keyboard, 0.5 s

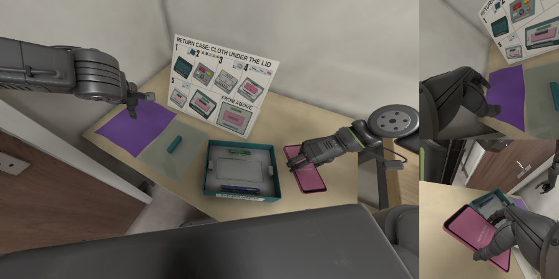R 283 416 174, 0 100 0, -99 0 -11, 66, tips 13 -1 105, 20 78 106, 5 77 105, -8 34 48, -18 35 43. L -225 325 321, -18 98 0, 17 3 -99, 27, tips 12 -12 104, 12 -66 105, 5 -36 62, -9 -34 55, -18 -33 50. Base. Camera 1351, 0 84 54, 100 0 0

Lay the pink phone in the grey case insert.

R> a45 w6 q20 x15 L> x1
